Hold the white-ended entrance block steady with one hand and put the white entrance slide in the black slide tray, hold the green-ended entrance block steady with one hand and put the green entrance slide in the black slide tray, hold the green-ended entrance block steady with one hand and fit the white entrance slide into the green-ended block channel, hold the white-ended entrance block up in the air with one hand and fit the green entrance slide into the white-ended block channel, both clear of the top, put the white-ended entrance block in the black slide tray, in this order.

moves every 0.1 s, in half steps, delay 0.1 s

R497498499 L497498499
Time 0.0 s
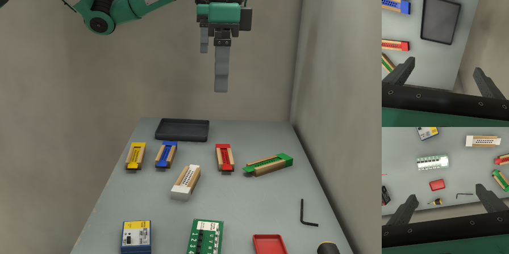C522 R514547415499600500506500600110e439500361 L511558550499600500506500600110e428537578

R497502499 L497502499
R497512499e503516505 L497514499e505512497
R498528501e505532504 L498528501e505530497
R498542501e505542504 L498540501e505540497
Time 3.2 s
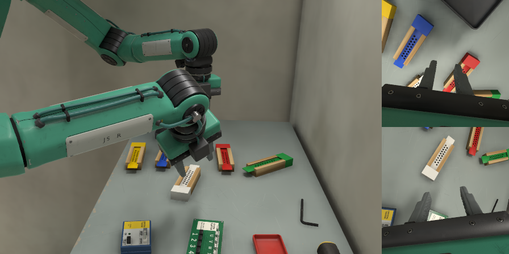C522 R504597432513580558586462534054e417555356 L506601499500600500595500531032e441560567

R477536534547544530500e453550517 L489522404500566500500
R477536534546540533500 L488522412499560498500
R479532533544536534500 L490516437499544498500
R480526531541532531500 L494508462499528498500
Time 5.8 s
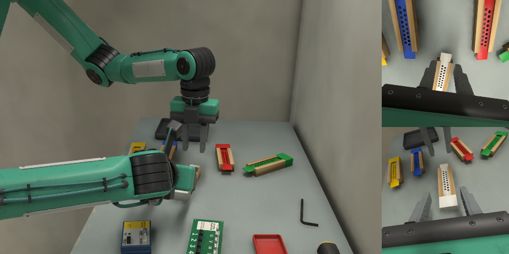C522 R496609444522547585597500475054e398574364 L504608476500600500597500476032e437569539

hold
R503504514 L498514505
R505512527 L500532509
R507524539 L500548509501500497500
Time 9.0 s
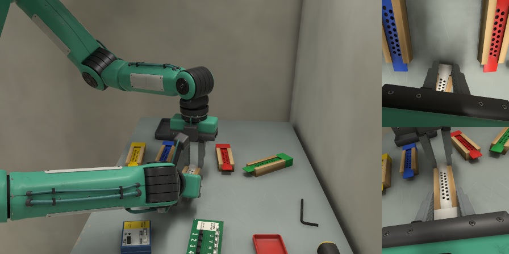C522 R499620456522546586597500476039e402578375 L504620477501600501597499476024e434571539

hold
L498498505
R498500501 L501498515
L505498531
L509498547
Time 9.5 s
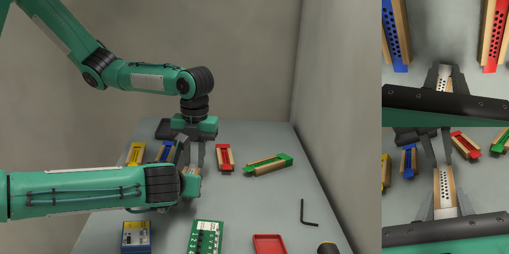C522 R499620456522546586597500476039e402578375 L504619478501600501597499476024e434571540

L511498557
L512500559
L512500559
L514498558
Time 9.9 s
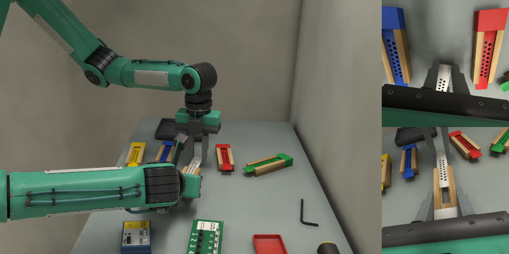C522 R499620456522546586597500476039e402578375 L507620489501600500597499476024e434571547

L512496554
L509496547
L506486533
L502464517
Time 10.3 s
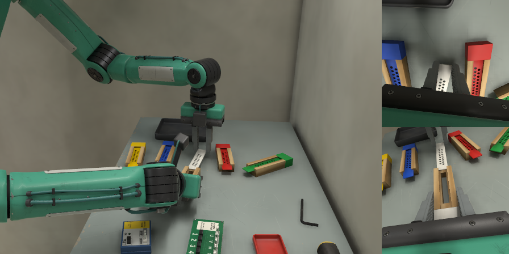C522 R499620456522546586597500475039e402578375 L510619501501600500597499476024e433571554

L492454515500488500500
L477462530500468500500
L466478547500448500500
L460492561498434501500
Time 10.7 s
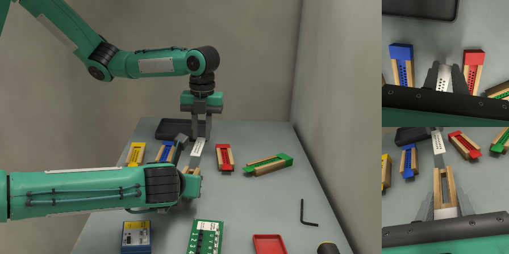C522 R499620456522546586597500475039e402578375 L508612506501600500599499487024e432571559

L454500568499426503500
L452500568501424502500e443534516
L453500567500424500500e440534510
L452502568500424500500e440532510
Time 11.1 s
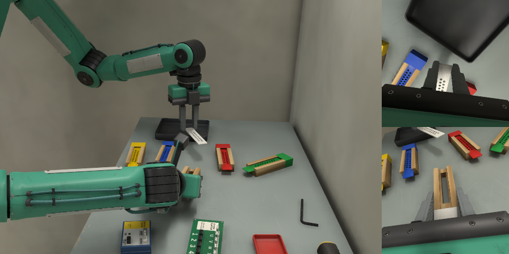C522 R499620456522546586597500475039e402578375 L499611520500600500591500541024e420578564

L452500568501426502500e443528507
L453500567501426502500
L455500566500426500500
L456502563500430500500
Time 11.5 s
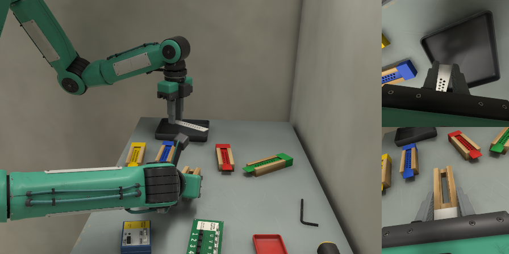C522 R499620456522546586597500475039e402578375 L489611535500600500554500584024e406585566

L463500550501442502500
L474500533501460502500
L487500518500478500500
hold
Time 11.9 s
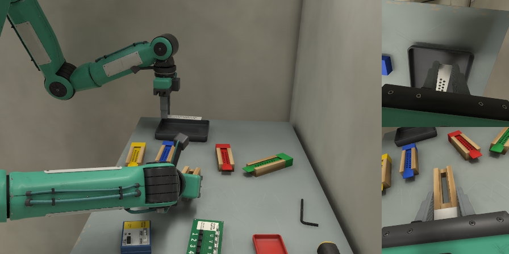C522 R499620456522546586597500475039e402578375 L481611546500600500513500599024e396589565

hold
hold
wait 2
L499498498
hold
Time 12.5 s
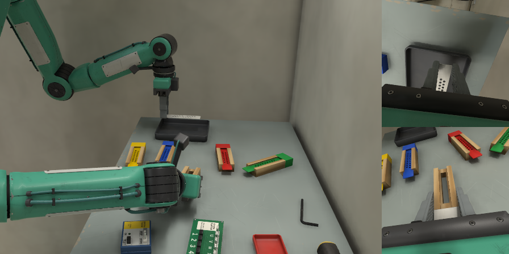C522 R499620456522546586597500475039e402578375 L480611547500600500510500600024e395589565

hold
hold
L507512510502500499500
L514528518503498501500
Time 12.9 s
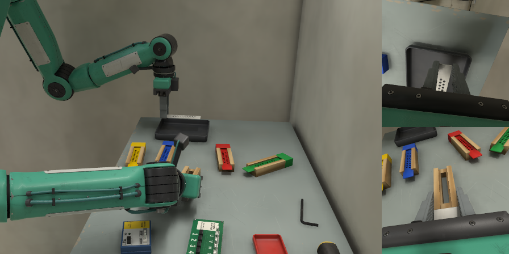C522 R499620456522546586597500475039e402578375 L481612547500600500510500600024e395589565

L509540513
L502544504
L498534501
L498516501
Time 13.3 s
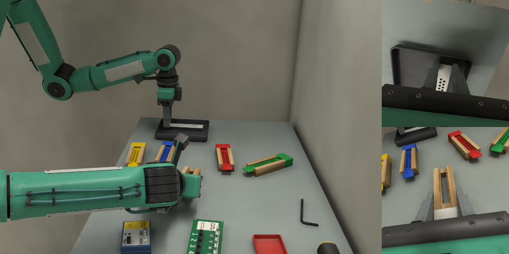C522 R499620456522546586597500475039e402578375 L483621549499600501509499600024e395589566

hold
L497500499
hold
hold
L498498501500500500510
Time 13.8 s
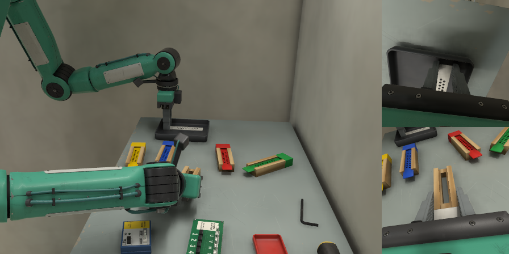C522 R499620456522546586597500475039e402578375 L482622549499600501509499600024e394589566

L498498501500500500509
hold
hold
L500496500
L498482501
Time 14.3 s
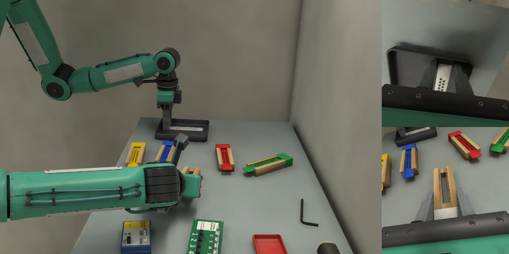C522 R499620456522546586597500475039e402578375 L482622549499600501509499600033e394589566

L501466497
L513456482502496495500
R498500501500500500515 L530456462503490492500
L550472440503486487500
